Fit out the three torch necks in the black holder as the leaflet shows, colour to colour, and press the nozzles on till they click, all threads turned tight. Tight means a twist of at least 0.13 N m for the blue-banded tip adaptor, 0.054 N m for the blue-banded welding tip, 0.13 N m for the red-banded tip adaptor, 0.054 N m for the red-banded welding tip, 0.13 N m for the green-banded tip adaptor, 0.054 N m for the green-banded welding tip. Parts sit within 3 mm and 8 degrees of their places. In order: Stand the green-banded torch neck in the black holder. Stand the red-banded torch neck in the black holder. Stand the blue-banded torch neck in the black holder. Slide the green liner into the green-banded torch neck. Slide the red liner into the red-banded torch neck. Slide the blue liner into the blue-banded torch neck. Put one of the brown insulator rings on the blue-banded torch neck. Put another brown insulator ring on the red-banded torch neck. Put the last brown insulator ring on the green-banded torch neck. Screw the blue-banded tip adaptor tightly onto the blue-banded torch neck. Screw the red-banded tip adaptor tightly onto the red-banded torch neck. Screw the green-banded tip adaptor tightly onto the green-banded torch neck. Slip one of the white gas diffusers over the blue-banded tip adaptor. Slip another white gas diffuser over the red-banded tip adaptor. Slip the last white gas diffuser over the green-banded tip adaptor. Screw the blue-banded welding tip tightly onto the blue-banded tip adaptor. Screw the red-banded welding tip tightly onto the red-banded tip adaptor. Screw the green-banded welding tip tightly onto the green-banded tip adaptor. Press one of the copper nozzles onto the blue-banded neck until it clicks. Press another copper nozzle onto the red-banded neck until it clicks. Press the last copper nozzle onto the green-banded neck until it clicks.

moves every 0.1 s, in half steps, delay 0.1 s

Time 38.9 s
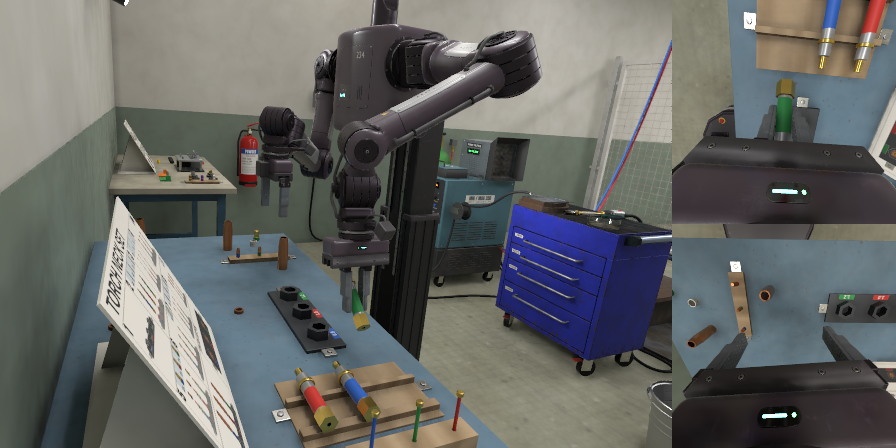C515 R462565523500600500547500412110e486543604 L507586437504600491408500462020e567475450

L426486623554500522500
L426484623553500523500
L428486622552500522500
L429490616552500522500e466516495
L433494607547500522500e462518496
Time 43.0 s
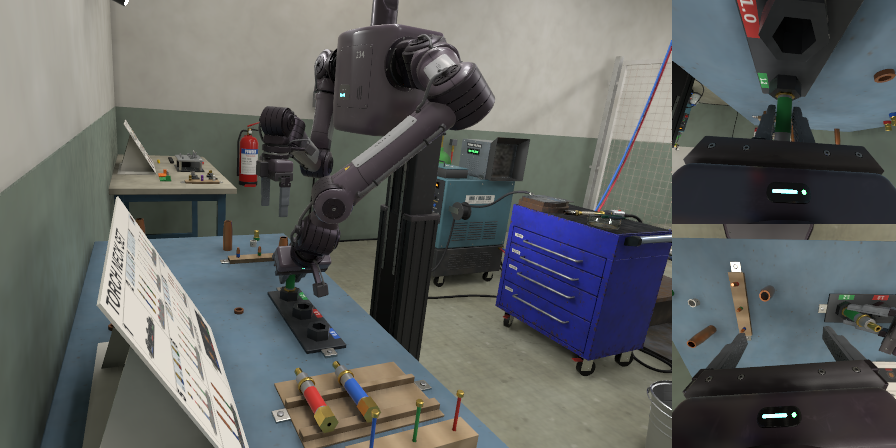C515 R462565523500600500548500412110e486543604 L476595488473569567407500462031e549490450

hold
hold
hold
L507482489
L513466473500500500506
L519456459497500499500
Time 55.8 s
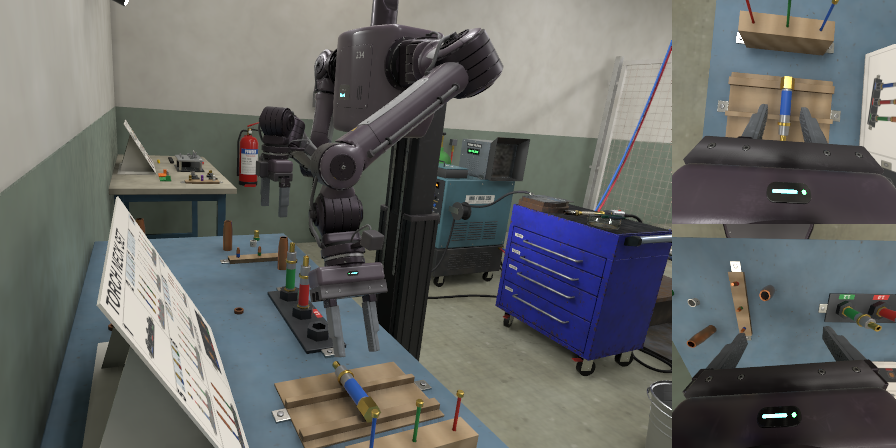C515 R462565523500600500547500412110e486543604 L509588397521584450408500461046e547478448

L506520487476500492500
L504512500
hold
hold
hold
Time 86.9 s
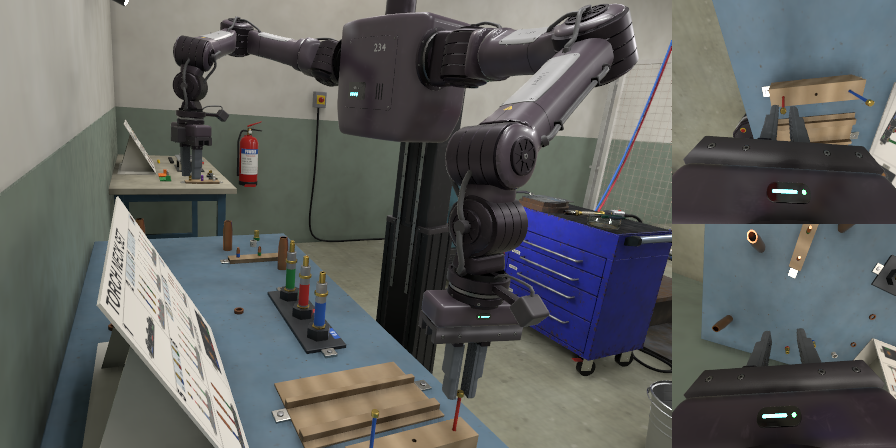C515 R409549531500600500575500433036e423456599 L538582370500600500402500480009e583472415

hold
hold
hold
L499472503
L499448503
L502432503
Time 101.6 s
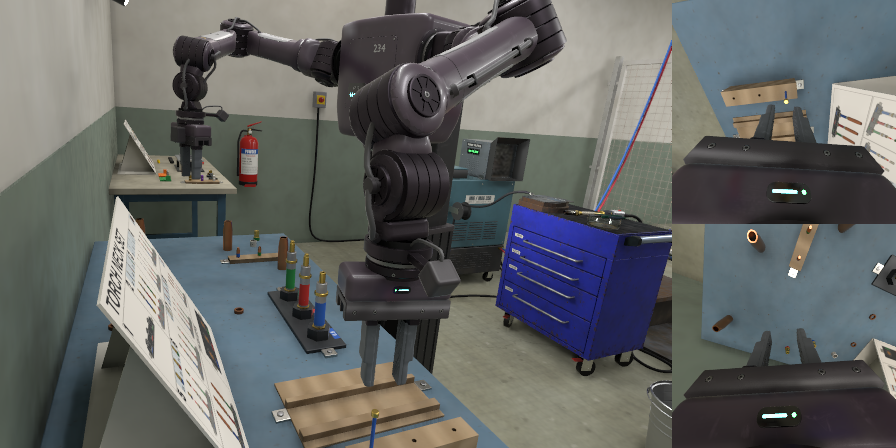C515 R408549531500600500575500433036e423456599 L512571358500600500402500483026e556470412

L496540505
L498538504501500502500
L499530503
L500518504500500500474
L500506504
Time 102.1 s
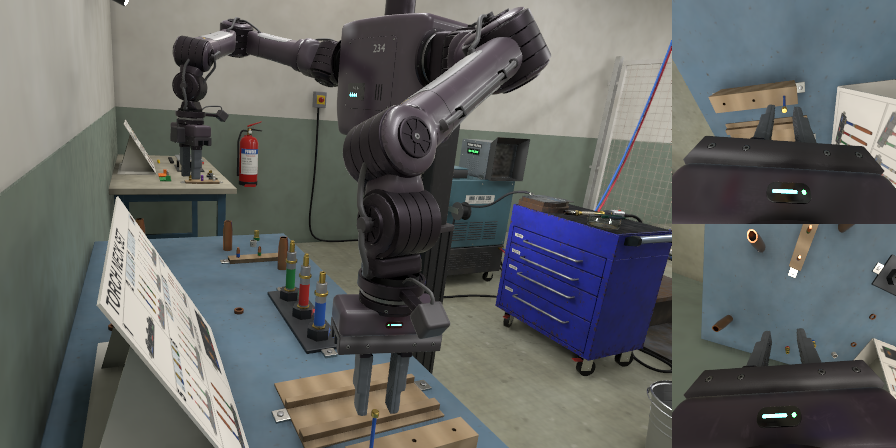C515 R408549531500600500575500433036e423456599 L511581359500600501402500482026e551476412

L502500503
hold
hold
hold
hold
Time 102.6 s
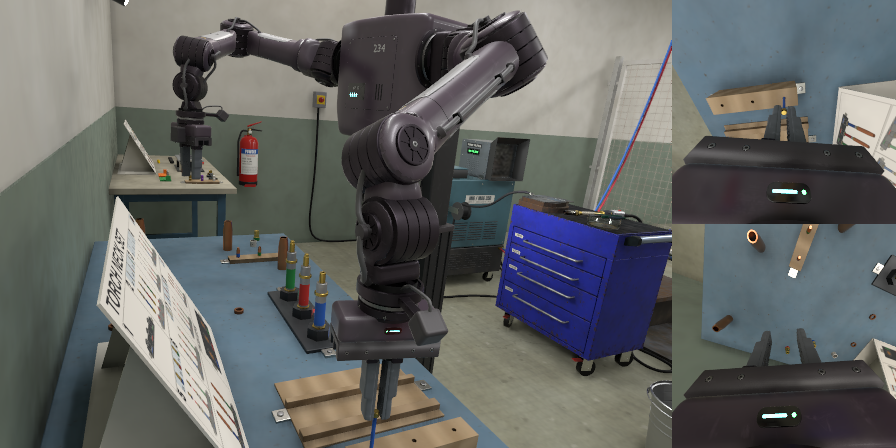C515 R408549531500600500575500433036e423456599 L511582359500600501402500482008e551477412

hold
L501472502
L501444502
L500430504
L502428511500502500500
L497434533500512500500
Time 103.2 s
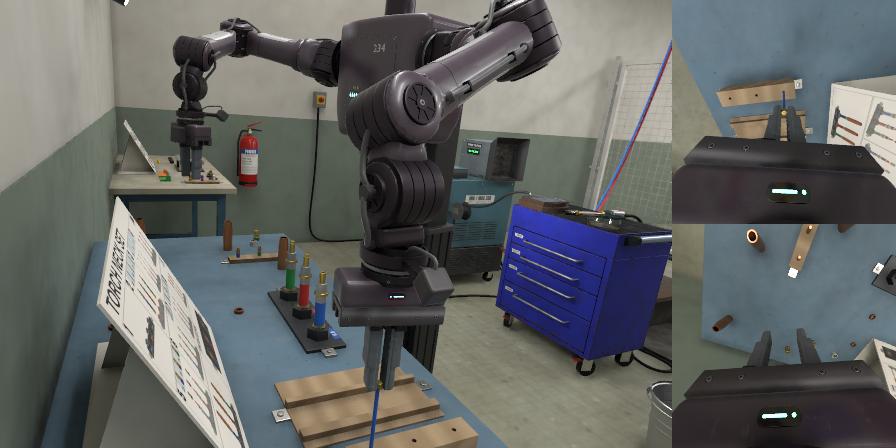C515 R409549531500600500575500433036e423456599 L510571359500600500401500483008e555472412

L491444560500524500500
L482450592500534500500
L478452615502542499500
L476454627502544499500
L474456628502544499500e519480504
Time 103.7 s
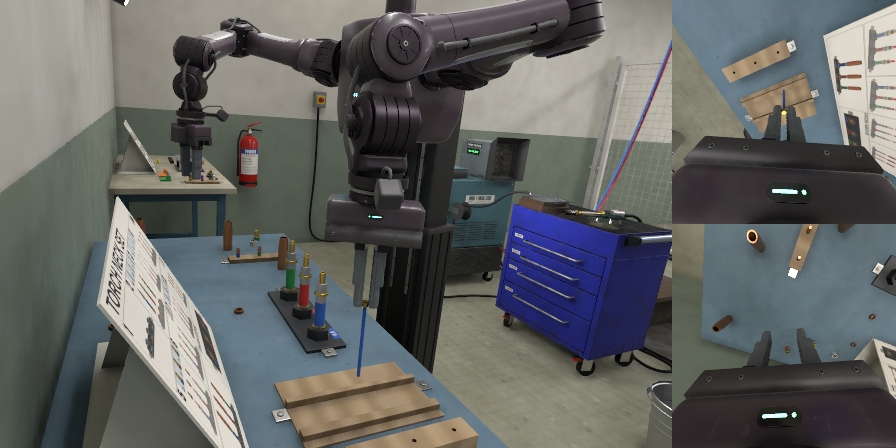C515 R409549531500600500575500433036e423456599 L506556381500600500401500512008e568463412

L474458628502544499500e507478503
L475460629502544499500e498482501
L477460628502546499500e484476501
L476460627503546501500e471464502
L476464627503542501500e456456505
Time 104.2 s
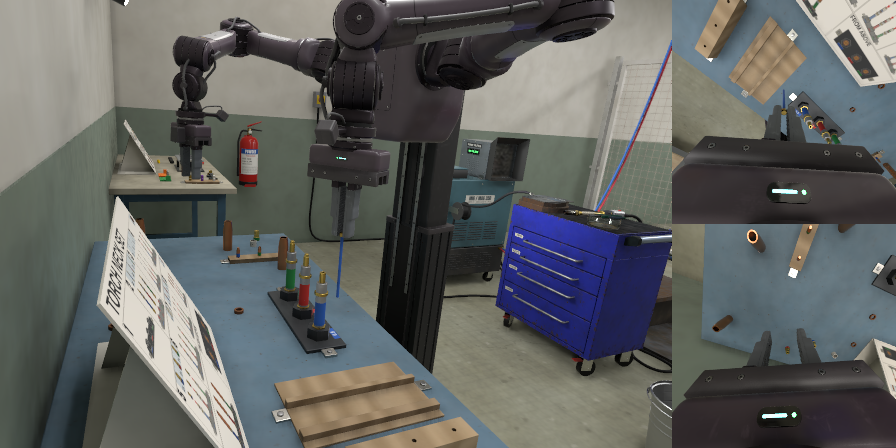C515 R408549531500600500575500433036e423456599 L500544416500600499415500553008e572458413

L477470621502540499500e445452506
L480484603502536499500e440466507
L485500581502528499500e448482504
L492514550503518501500
L500520522503512501500
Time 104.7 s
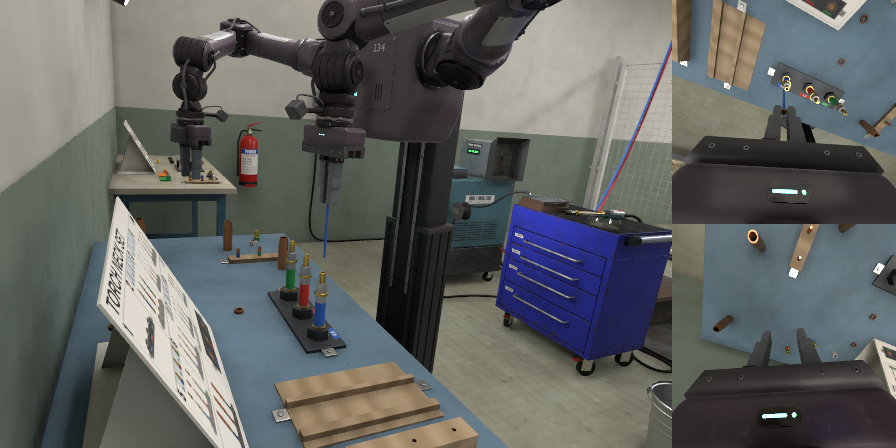C515 R408549531500600500575500433036e423456599 L494540443500600500437501578008e560448415

L502514506
L503504501500502500500
L503500501
hold
hold
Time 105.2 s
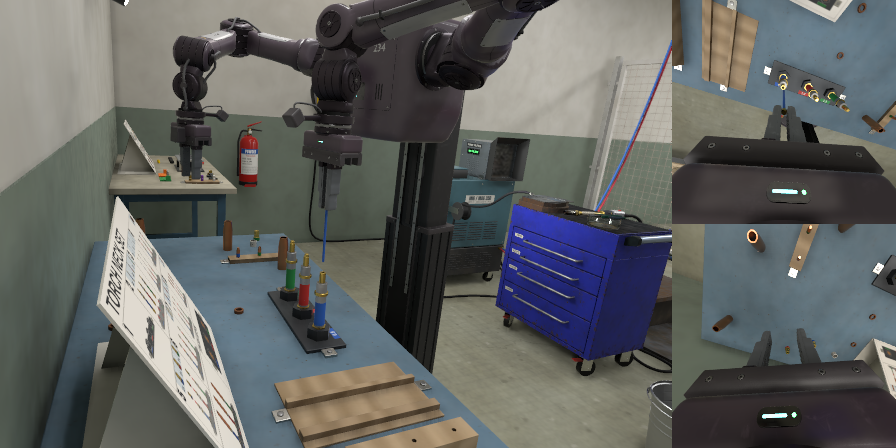C515 R408549531500600500575500433036e423456599 L494543444500600500440500580008e557449415

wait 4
L502500499
hold
hold
L503500501
hold
hold
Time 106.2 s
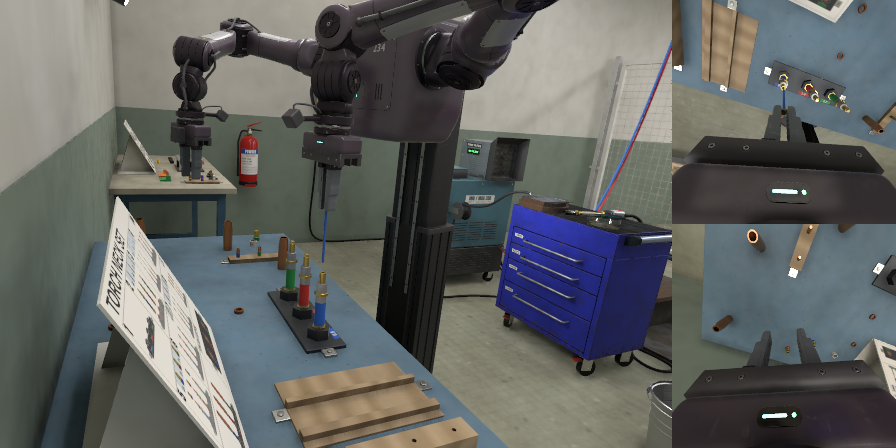C515 R408549531500600500575500433036e423456599 L494543444500600500440500580008e557449415

L503498501
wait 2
L503514501498500501500
L506528501
L504528500499500503500
L502526499
L503536501
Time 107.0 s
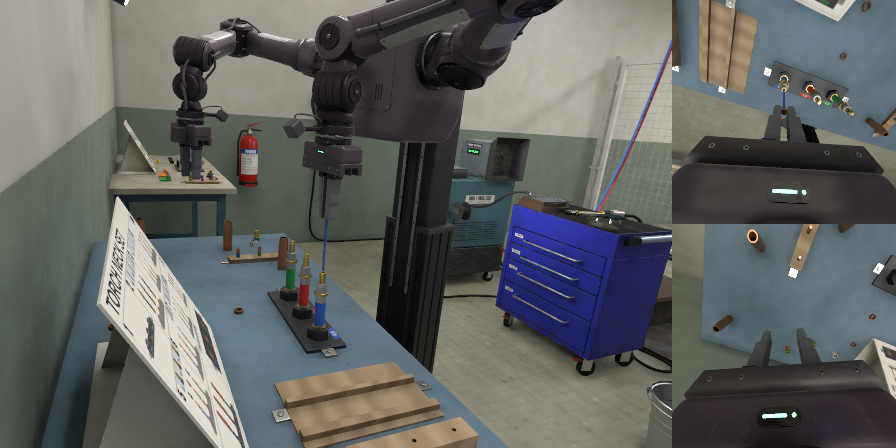C515 R408549531500600500575500433036e423456599 L494548444500600500440500580008e557451414

L501550502
L501560502
L503564501
L503562501e485542495
L503556501
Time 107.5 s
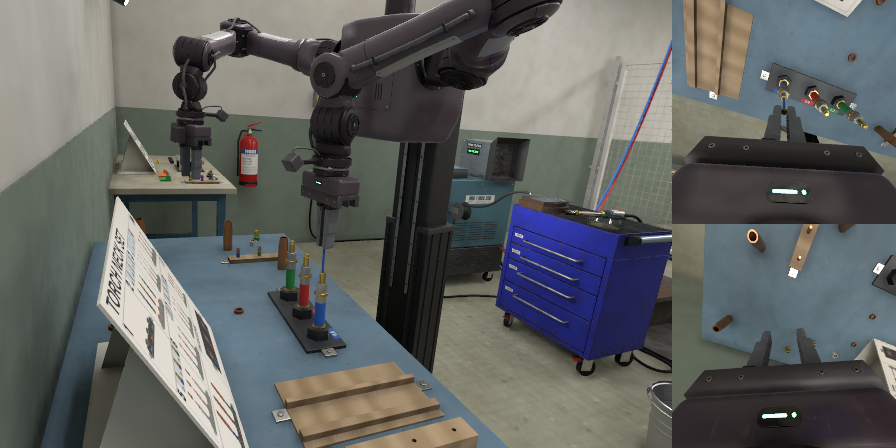C515 R408549531500600500575500433036e423456599 L495562444500600500440500580008e553458413

L503542501
L503526501
L503512501
hold
hold
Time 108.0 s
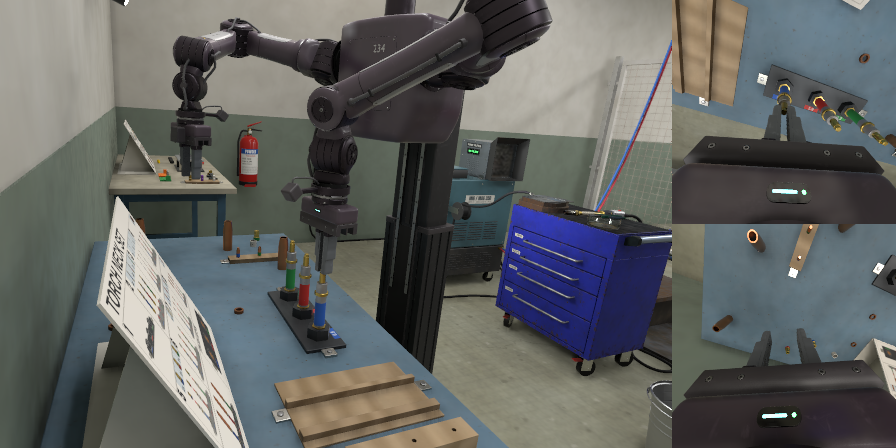C515 R408549531500600500575500433036e423456599 L495573444499600500440500580008e550464412

L501498502500500500512
hold
hold
L503500501
hold
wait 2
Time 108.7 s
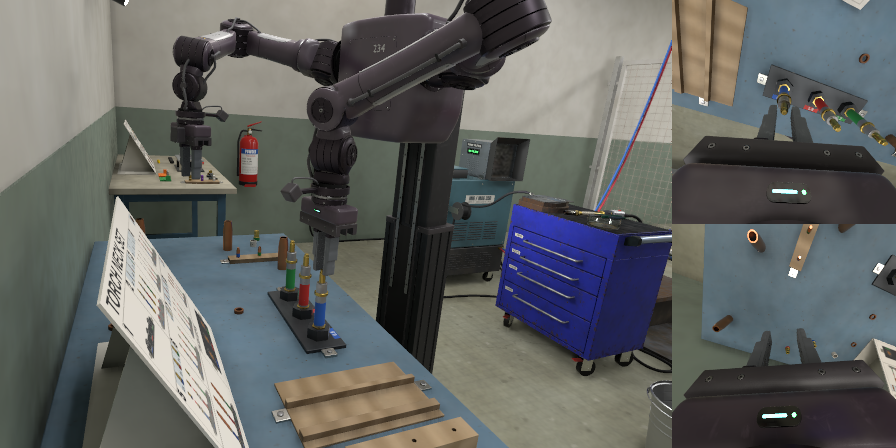C515 R408549531500600500575500433036e423456599 L495573444499600500440500580020e550464412

hold
L503472501
L503446501
L501448502
L503464501
L503480501
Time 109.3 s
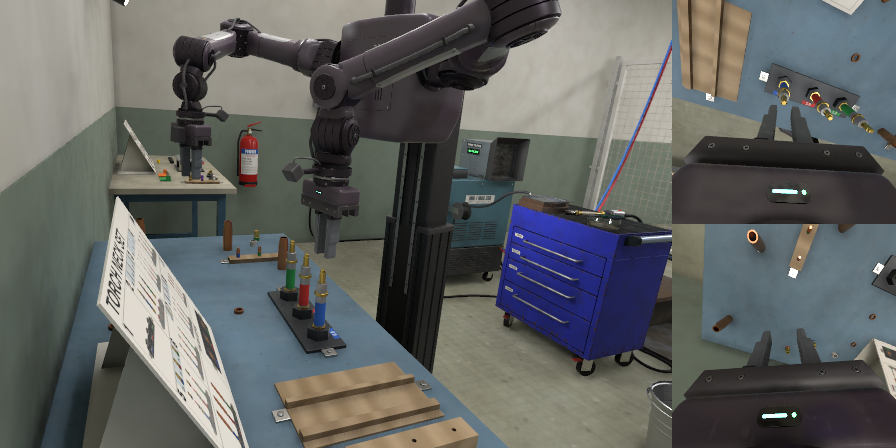C515 R408549531500600500575500433036e423456599 L495564444499600500440499580020e553461412

hold
hold
B500500501
B500500510
B500500527
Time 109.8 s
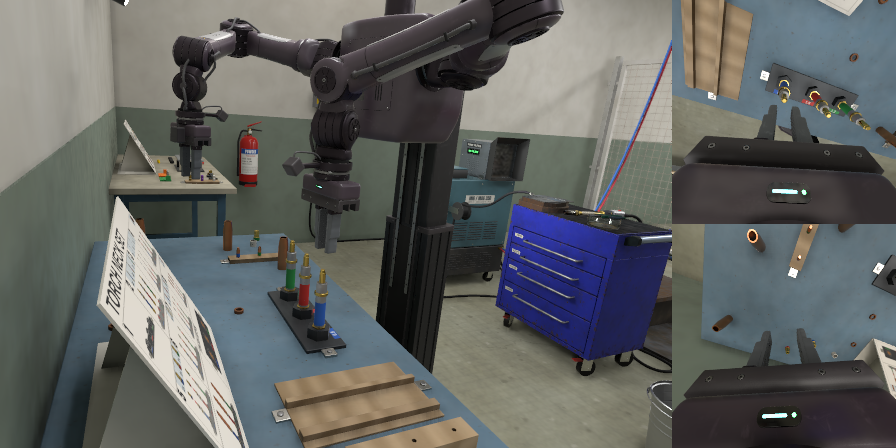C515 R408549530500600500575500434036e423456599 L495562444499600500440500580020e554460413

B500500544
L503500498 B500501555
B500501559
B500501555
B500501545
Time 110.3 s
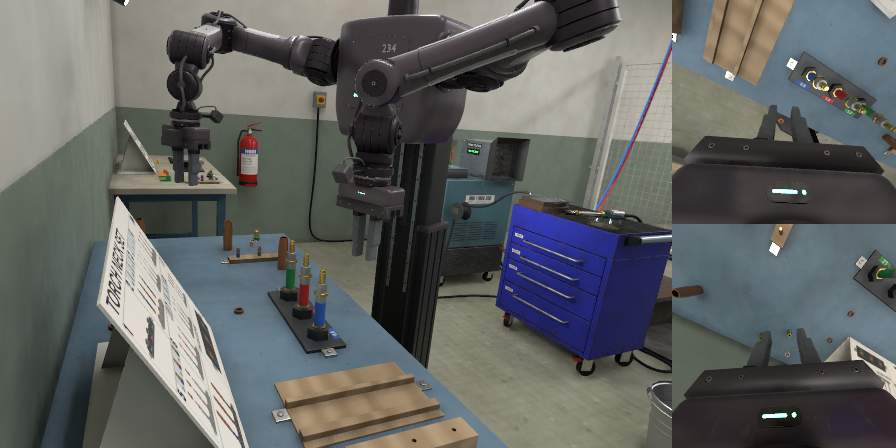C515 R413549506500600500586500449036e415456579 L514562436499600500426500567020e575460416

B500500528
hold
hold
hold
hold
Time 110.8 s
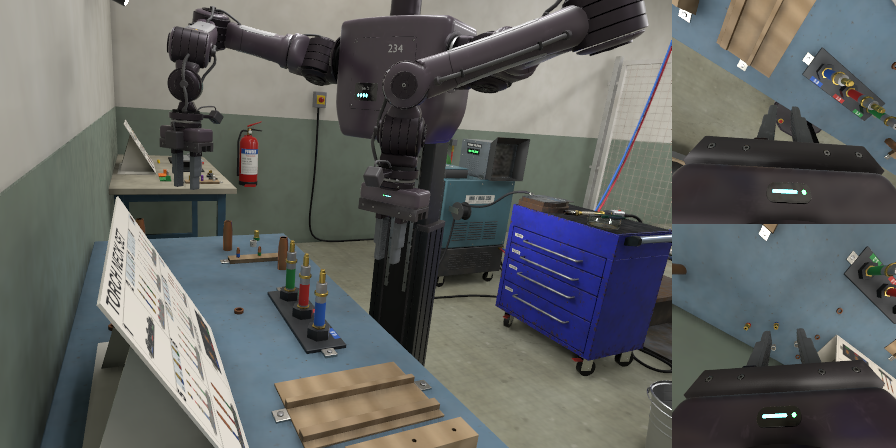C515 R416549497500600500589500455036e412456567 L521562435499600500422500562020e587460420

hold
hold
hold
hold
R494514480497496502500
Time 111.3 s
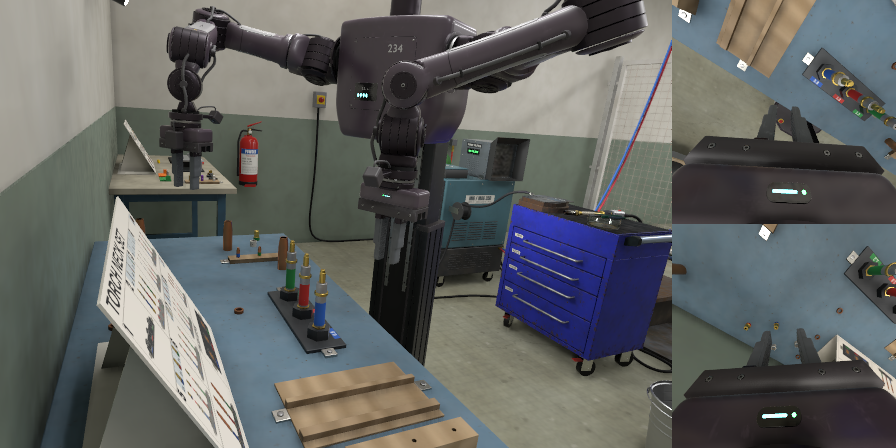C515 R416549497500600500589500455036e412456567 L522562435499600500422500562020e587460420

R486532455490490504500
R477550427485484507500
R472562407481480507500
R470568396477478508500e503530430
R470570393477478508500e507532429
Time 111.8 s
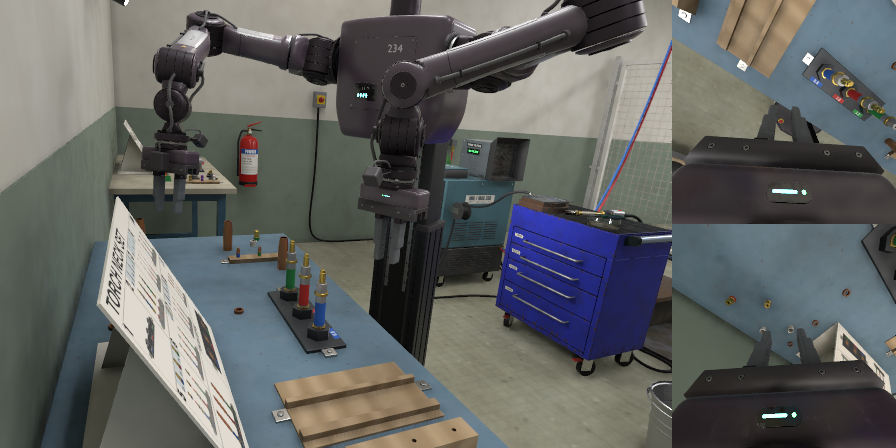C515 R410561479496599488594500467036e411460557 L521562435499600500422500562020e587460420

R471570395477478508500e510546430
R471572398475478506500e513554430
R471570402474478504500
R475570412476480503500
R481564429481484503500
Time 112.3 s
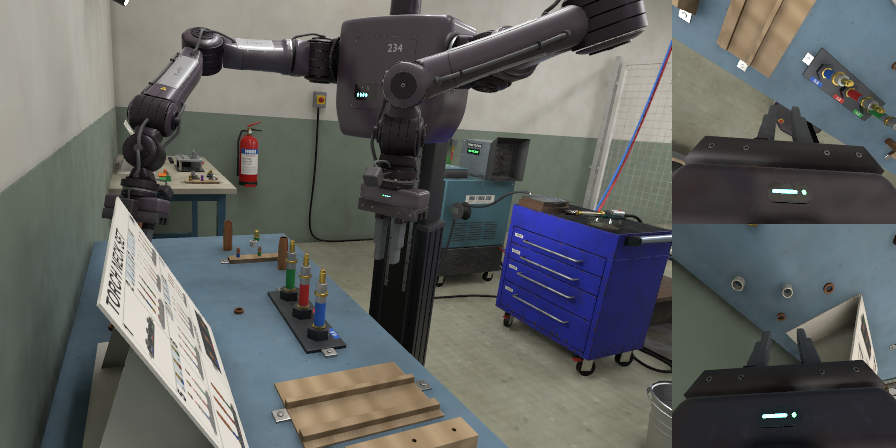C515 R401582451496594467599499487036e415472538 L522562435499600500422500562020e587460420

R488556451485486502500
R495540473488490503500
R499526491491494501500
R500512500496498500500
hold
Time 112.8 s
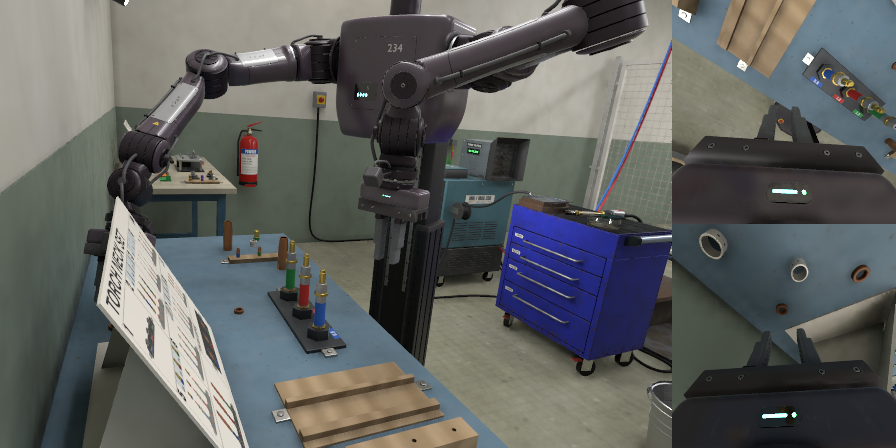C515 R399594441499590457600500497036e420485530 L522562435499600500422500562020e587460420

hold
R502500503
hold
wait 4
R499496503
hold
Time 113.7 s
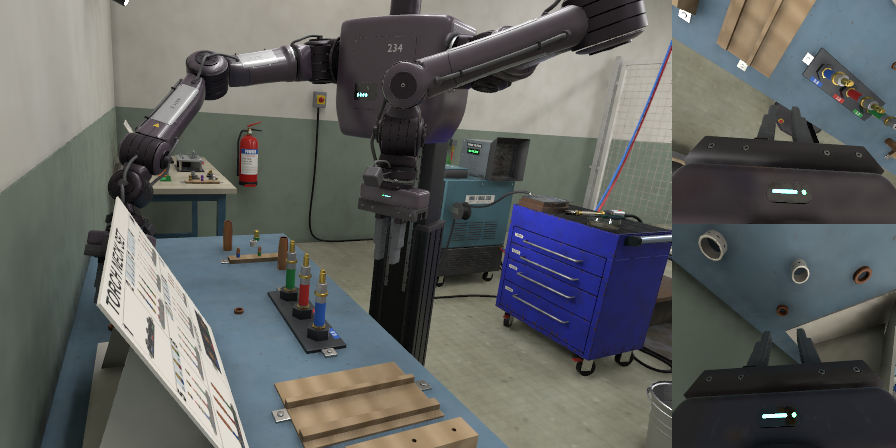C515 R399594441499590456600500497036e420486530 L522562435499600500422500562020e587460420

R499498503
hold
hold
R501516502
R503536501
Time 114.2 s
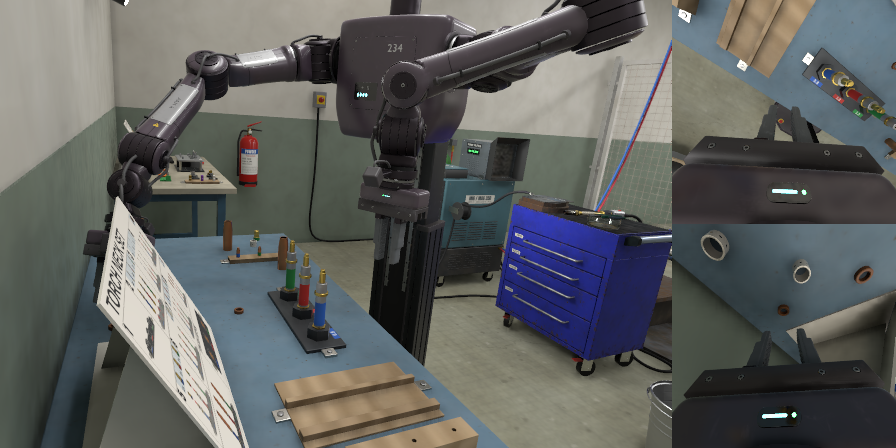C515 R398596441499590456600500497036e421487529 L522562435499600500422500562020e587460420

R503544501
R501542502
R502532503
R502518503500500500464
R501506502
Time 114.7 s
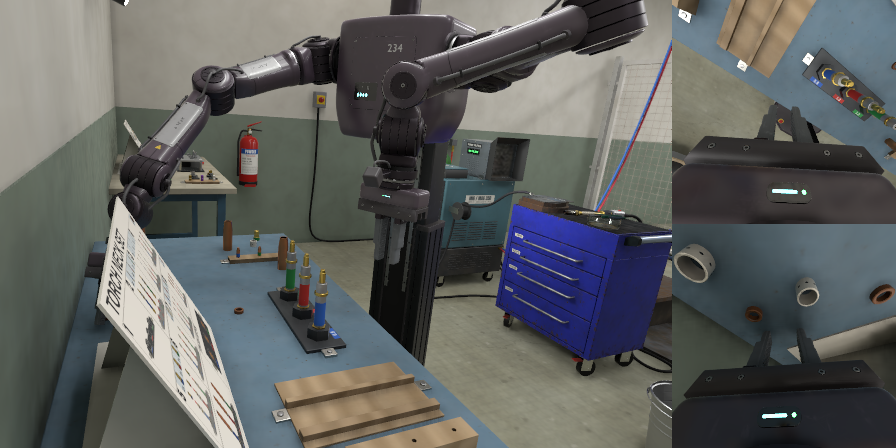C515 R398606441499590456600500497036e425495526 L521562435499600500422500562020e587460420

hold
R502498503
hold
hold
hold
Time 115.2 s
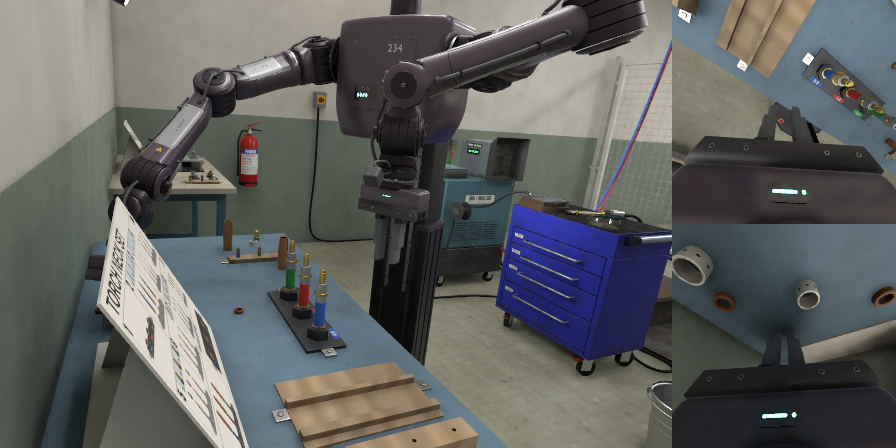C515 R398606441499590456600500497002e426496525 L522562435499600500422500562020e587460420

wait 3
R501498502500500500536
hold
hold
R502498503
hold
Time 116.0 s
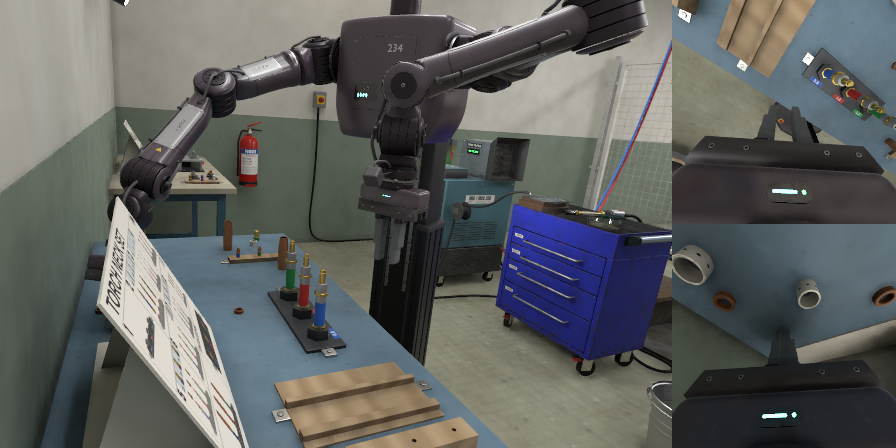C515 R398606440499590457600500497002e426496525 L522562435499600500422500562020e587460420

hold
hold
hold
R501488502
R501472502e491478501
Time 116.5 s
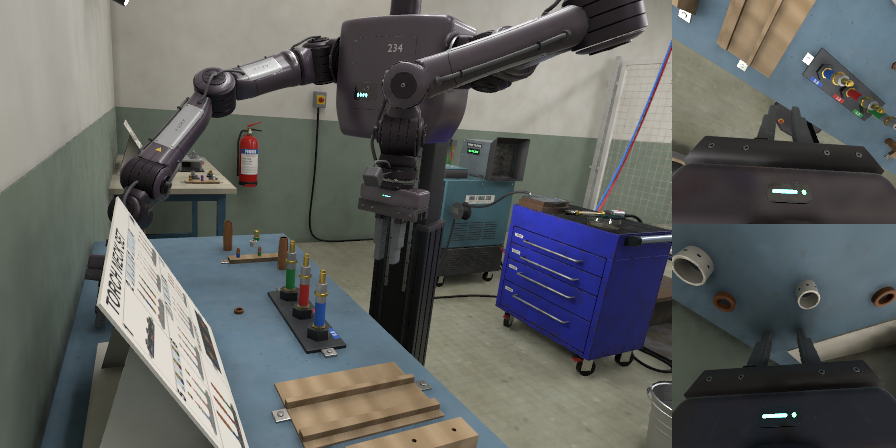C515 R398606441499590457600500497036e426496525 L522562435499600500422500562020e587460420

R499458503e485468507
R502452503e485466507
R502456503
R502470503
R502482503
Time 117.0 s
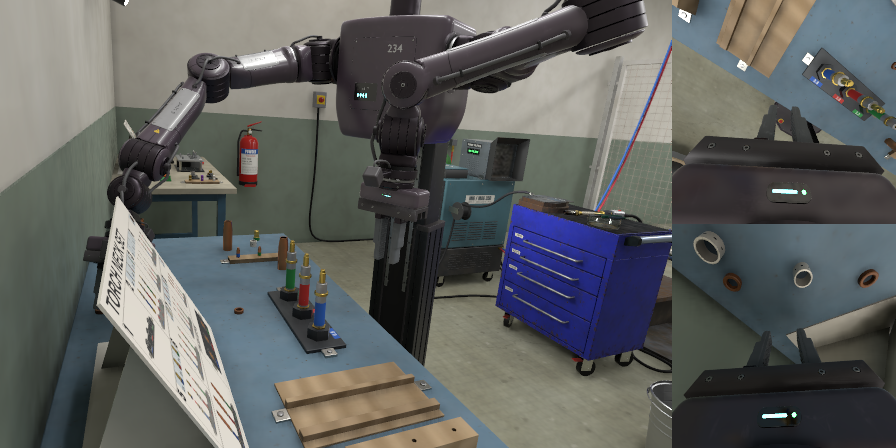C515 R398596441499590456600500497036e421487528 L522562435499600500422500562020e587460420

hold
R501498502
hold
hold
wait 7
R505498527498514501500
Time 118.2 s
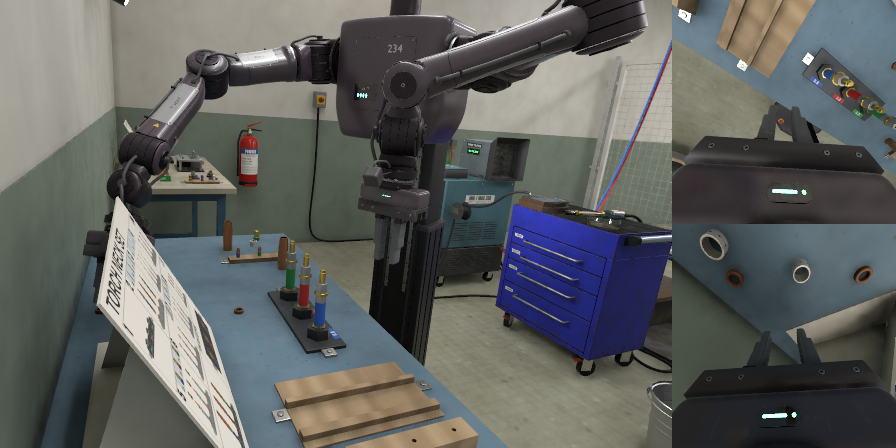C515 R398594441499590457600500497036e420486529 L522562435499600500422500562020e587460420

R507498552498530501500
R491496565500538500500
R471496563500542500500
R450500544500542500500e495502518
R437500524500540500500
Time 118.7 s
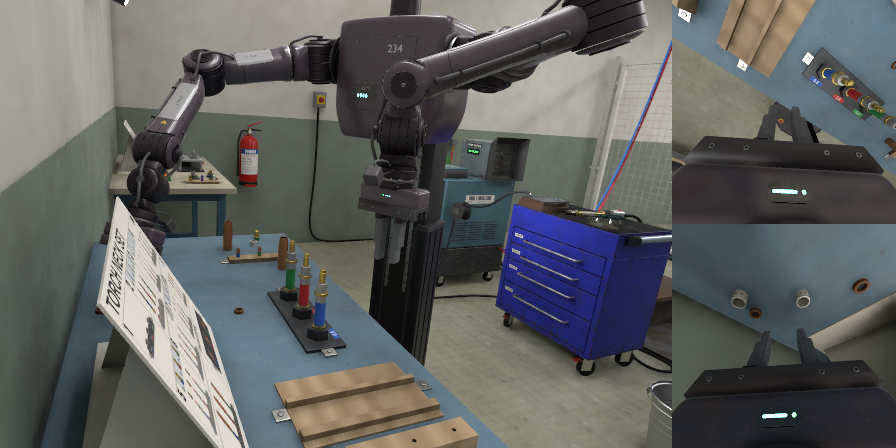C515 R394594454485590459594500466036e415484541 L522562435499600500422500562020e587460420

R448498507500530500500
R467500504500520500500
R485496502
hold
hold
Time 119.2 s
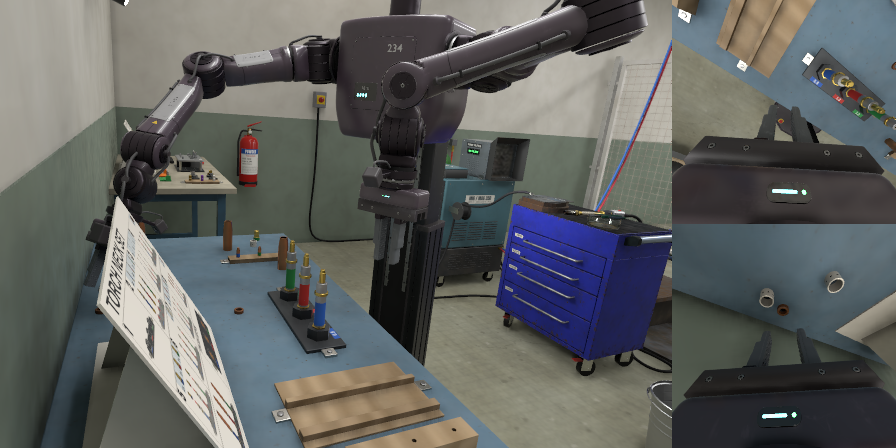C515 R384594456477590463585500448036e415486541 L521562435499600500422500562020e587460420

hold
hold
R503500501
hold
hold
R503500501
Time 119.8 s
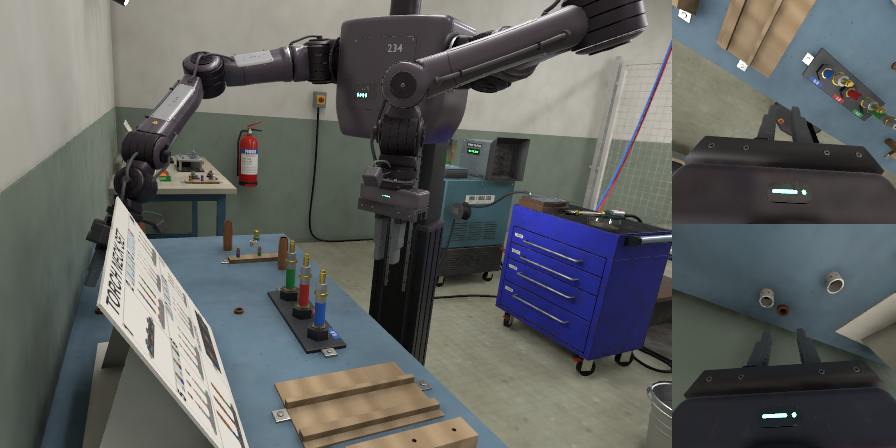C515 R384594456477590462585500448036e415486541 L521562435499600500422500562020e587460420

hold
hold
hold
R501516502
R502534503
R504542502
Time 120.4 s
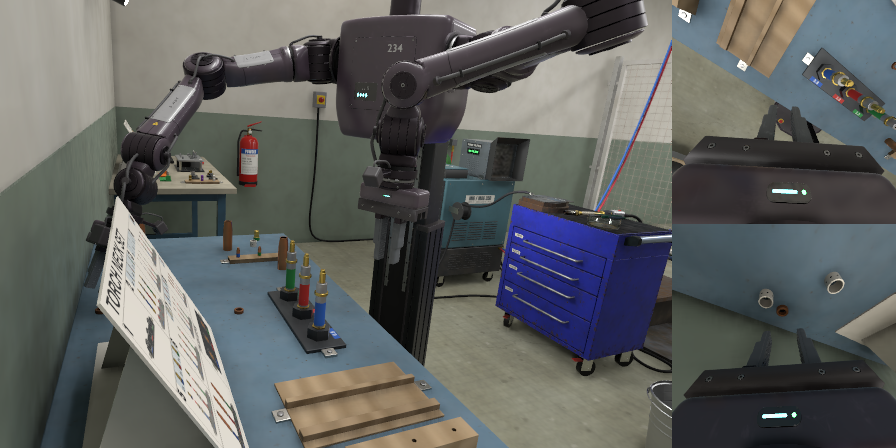C515 R384596456477590462585500448036e416487540 L521562435499600500422500562020e587460420

R503540501500500500500
R501530502
R501518502500500500464
R502508503
hold
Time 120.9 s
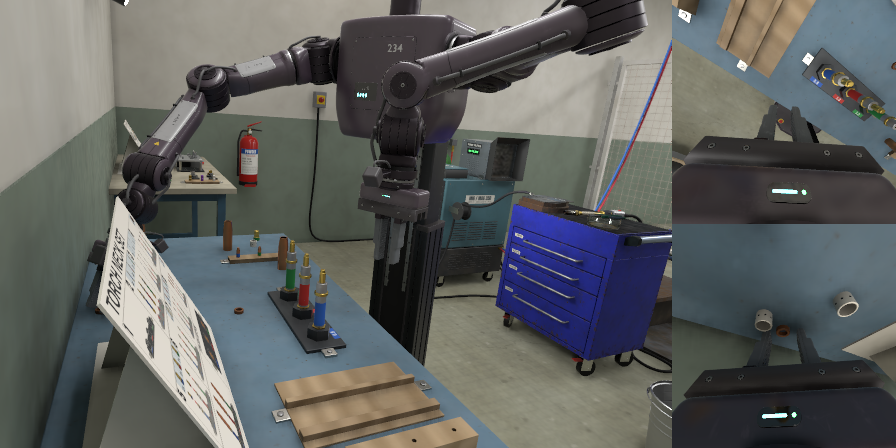C515 R384606456477590463585500448036e419494537 L521562435499600500422500562020e587460420

hold
hold
hold
hold
hold
hold
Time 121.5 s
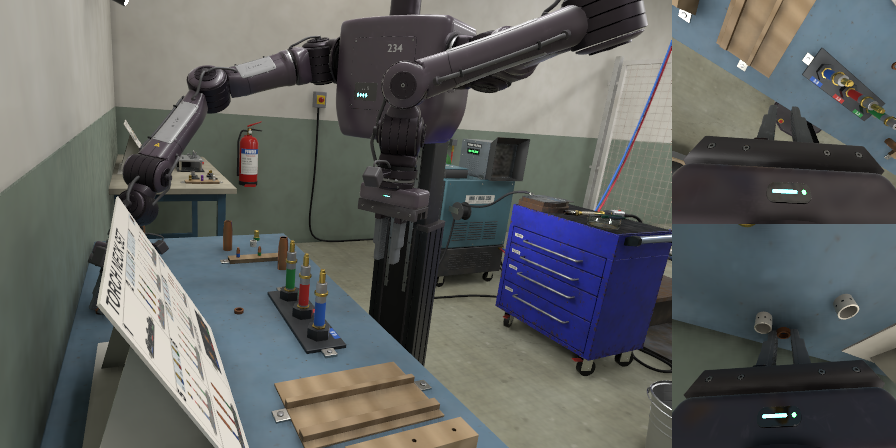C515 R384606456477590463585500448018e419494537 L521562435499600500422500562020e587460420

hold
R499496503
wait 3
R511478502e494484499 L515488483500492500500
R526460500500498500500e487468506 L531476459500480500500
R556448495501494502500 L548464437500470500500
